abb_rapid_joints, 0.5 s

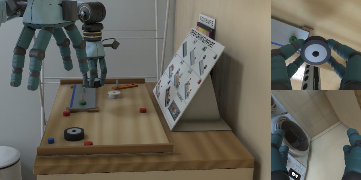R joints 119 -8 -120 31 -47 99 125, 569 -20 305, 0 0 -100, 0 100 0, 112, tips 19 -66 131, 19 66 131, -19 66 131, -19 -66 131. L joints 81 118 -83 122 -87 86 -31, 279 502 127, 1 1 -100, 82 -57 0, 38, tips 19 27 130, 19 -27 131, -19 -29 131, -19 28 131. Torso joints 736. Base. Camera 1022 -523 473, -47 83 -29, 87 50 1
T_ROB_R: MoveAbsJ [119.0,-7.8,-120.1,31.4,-47.0,98.7,124.8], vmax, fine, tool0;
T_ROB_R: g_MoveTo 111.7;
T_ROB_R: Set_thumb [18.6,-65.9,131.1];
T_ROB_R: Set_index [18.6,65.7,131.2];
T_ROB_R: Set_middle [-18.6,65.7,131.2];
T_ROB_R: Set_ring [-18.6,-65.7,131.2];
T_ROB_L: MoveAbsJ [80.6,117.7,-82.8,121.6,-87.4,86.3,-30.5], vmax, fine, tool0;
T_ROB_L: g_MoveTo 37.8;
T_ROB_L: Set_thumb [19.0,26.6,130.2];
T_ROB_L: Set_index [18.6,-27.4,130.6];
T_ROB_L: Set_middle [-18.6,-28.5,130.9];
T_ROB_L: Set_ring [-18.6,27.9,130.6];
Set_torso [735.9];
Set_base [0.0,0.0,0.0];

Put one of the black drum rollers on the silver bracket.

T_ROB_R: MoveAbsJ [118.7,-8.0,-120.2,31.1,-47.1,98.6,124.7], vmax, fine, tool0;
T_ROB_L: MoveAbsJ [81.4,135.3,-85.7,128.2,-86.5,85.0,-41.7], vmax, fine, tool0;
T_ROB_L: g_MoveTo 22.4;
T_ROB_L: Set_thumb [18.2,9.5,125.2];
T_ROB_L: Set_index [18.6,1.6,119.6];
T_ROB_L: Set_middle [-18.6,1.5,119.9];
T_ROB_L: Set_ring [-18.6,-1.1,119.7];
Set_torso [736.9];
